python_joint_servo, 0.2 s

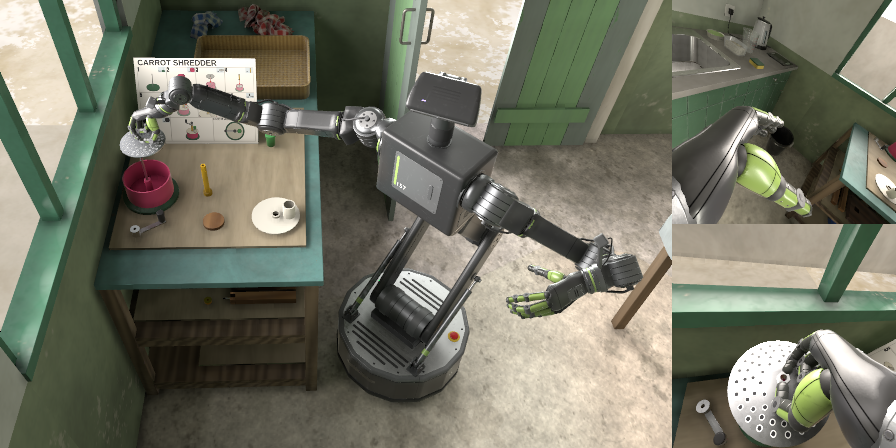R joints 62 62 -8 51 32 -77 46, 507 -737 259, 41 12 -90, 27 -96 -1, 4, tips 17 33 106, 18 60 108, 6 45 63, -10 43 56, -22 42 51. L joints -46 57 97 111 132 -90 37, 233 414 377, 12 -86 -50, -99 -14 1, 96, tips 15 12 123, 21 -106 124, 4 -106 125, -13 -107 122, -28 -104 102. Torso joints 375. Base. Camera 1164 634 1575, -49 -42 -77, -68 73 3
right.servo_j([1.080, 1.087, -0.131, 0.886, 0.554, -1.342, 0.801])
right.gripper.move(0.004)
right.move_thumb(0.017, 0.033, 0.106)
right.move_index(0.018, 0.060, 0.108)
right.move_middle(0.006, 0.045, 0.063)
right.move_ring(-0.010, 0.043, 0.056)
right.move_little(-0.022, 0.042, 0.051)
left.servo_j([-0.808, 0.990, 1.687, 1.943, 2.299, -1.564, 0.641])
left.gripper.move(0.096)
left.move_thumb(0.015, 0.012, 0.123)
left.move_index(0.021, -0.106, 0.124)
left.move_middle(0.004, -0.106, 0.125)
left.move_ring(-0.013, -0.107, 0.122)
left.move_little(-0.028, -0.104, 0.102)
torso.move(0.375)
base.move(0.000, 0.000, 0.000)

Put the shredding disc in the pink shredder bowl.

right.servo_j([1.199, 1.054, -0.175, 0.730, 0.506, -1.264, 0.728])
right.gripper.move(0.000)
right.move_thumb(0.018, 0.038, 0.104)
right.move_index(0.019, 0.054, 0.105)
right.move_little(-0.022, 0.042, 0.052)
left.servo_j([-0.808, 0.990, 1.687, 1.943, 2.299, -1.565, 0.641])
